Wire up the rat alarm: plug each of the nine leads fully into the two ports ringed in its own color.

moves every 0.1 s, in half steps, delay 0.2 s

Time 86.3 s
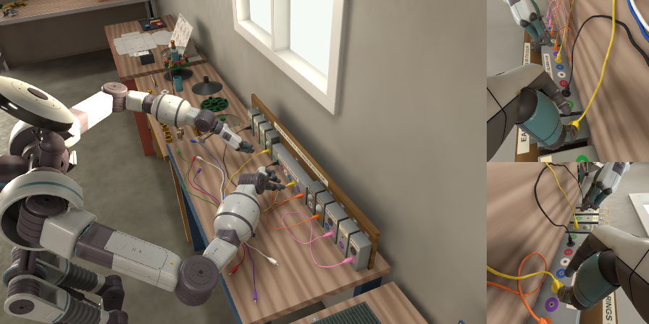C538 R523778567574562526469497595010t522537653i523580655m509556590e453742425 L492778638567563539448503585010t521463653i523420655m509446592e338713665

R489500453500520500500m500500502 L469500499500470500500
R491502447500522500500 L465498500500466500500
R490502443500524500500m500500501 L462500503502462500500
R490502443500526500500 L462500503502460500500
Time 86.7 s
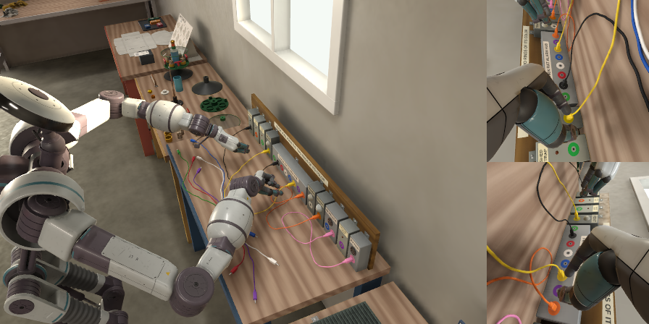C538 R521778557576562516482497598010t522537653i523580655m509555592e449747418 L485778639557564551432503573010t521463654i523420655m509446592e331722665

R490502443498526499500 L462502503502460500500e494526493
R490502443498524499500 L462502503502462500500
R490502441500526500500 L464502503500462500500
R490504441500526500500 L464502503500460502500
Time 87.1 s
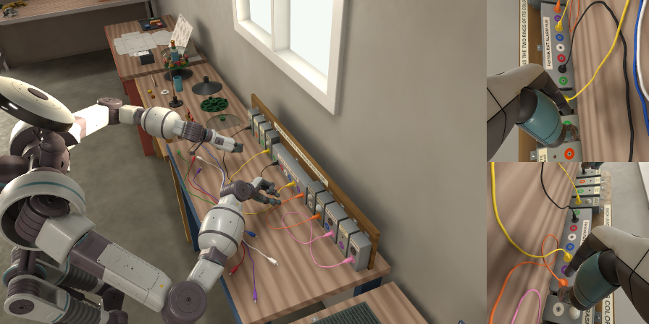C538 R519778544578562501501497600010t522537653i523580655m509555593e443753412 L476778641540564566413503550010t521463654i523420655m509446592e328730664

R490500443500524500500 L463502501502460501500
R492502444498524500500 L464502503502462501500
R492504442498526500500 L462504505500462502500
R490502443500526500500 L462504503500460502500
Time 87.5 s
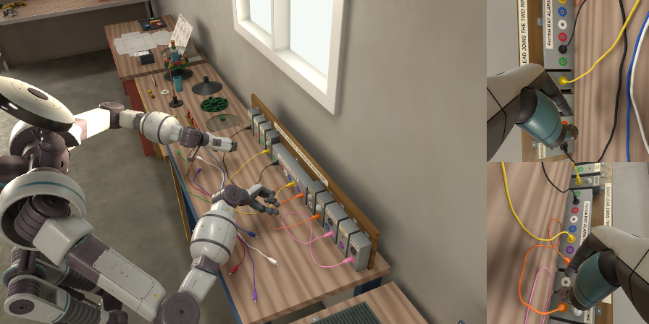C538 R517778532577563489517496599010t522537653i523580655m509555593e438757405 L468778642523564573404504526010t521463654i523420655m509446592e329735662

R490502443500526500500e487504481 L464504503502460501500e530518487
R492502442498526500500 L464504505503460503500e530514488
R492502442498526500500 L464504505501460504500
R492502442498524500500 L463502507500460502500
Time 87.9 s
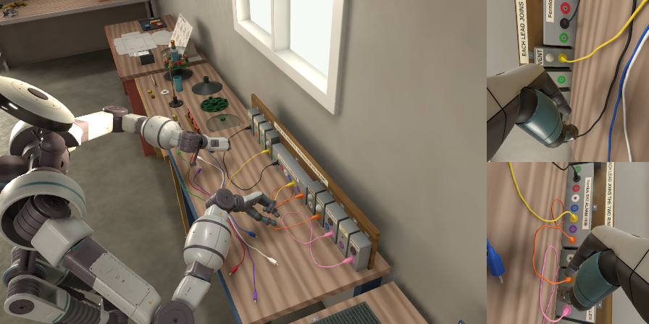C538 R514779517573563473537497593010t522537653i523580655m509555593e434759401 L457778643498564577400504494010t521463654i523420655m509446592e333739660

R490502443500524500500 L462504505500462502500
R490502443500526500500 L462504505501462504500
R492504444498526500500 L465506507501462504500
R494510452498522500500 L468508506501466504500
